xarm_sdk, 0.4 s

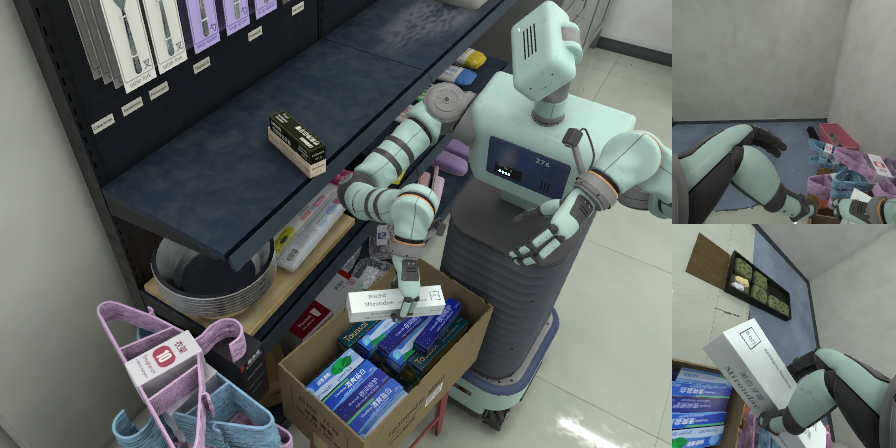R 589 -57 917, 7 -29 -95, 70 70 -16, 40, tips 13 11 104, 17 64 105, 4 64 105. L 547 113 1175, 24 -67 -71, -94 -34 0, 66, tips 13 0 104, 18 -79 105, 3 -79 106. Camera 1202 243 1792, -58 -42 -70, -60 80 1
right.set_servo_cartesian([589.1, -56.7, 917.3, -170.6, 14.8, 137.3])
right.set_gripper_position(425)
right.move_thumb(13.1, 10.9, 104.3)
right.move_index(17.3, 63.5, 105.5)
right.move_middle(3.5, 63.9, 105.2)
left.set_servo_cartesian([546.8, 113.2, 1174.6, 179.9, -45.1, -69.9])
left.set_gripper_position(700)
left.move_thumb(12.7, 0.1, 104.5)
left.move_index(17.6, -78.8, 105.1)
left.move_middle(3.5, -78.8, 105.5)

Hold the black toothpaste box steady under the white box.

right.set_servo_cartesian([552.0, -92.6, 992.0, -167.4, 17.7, 120.8])
right.set_gripper_position(268)
right.move_thumb(13.6, 23.6, 102.6)
right.move_index(16.9, 55.6, 104.3)
right.move_middle(4.0, 58.9, 104.0)
left.set_servo_cartesian([544.0, 100.9, 1169.1, 179.5, -46.2, -70.6])
left.set_gripper_position(702)
left.move_thumb(12.9, 0.5, 105.1)
left.move_index(17.3, -78.1, 105.8)
left.move_middle(3.5, -79.0, 105.5)
